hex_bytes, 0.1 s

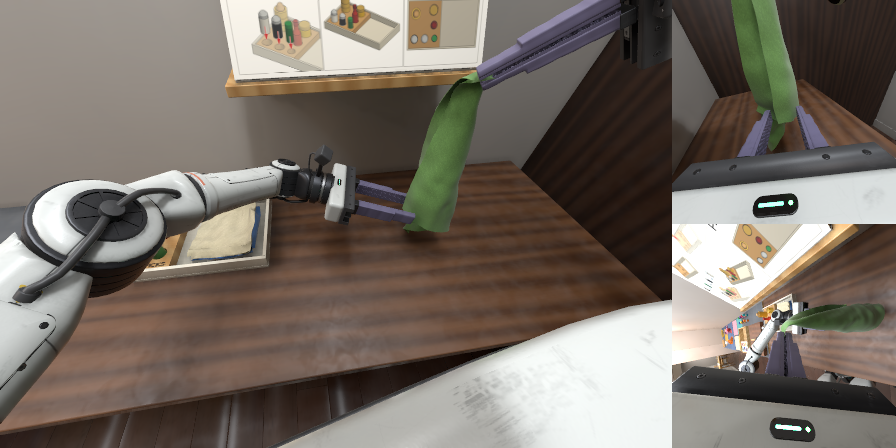R 191 103 339, -77 60 20, 57 80 -18, 2. L 147 363 364, 97 24 -7, -8 0 -100, 46. Base. Head -19 49. Camera 1302, 0 75 66, 100 0 0

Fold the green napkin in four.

800800800800800800FFF7F3836806800800800B0E800800800800800
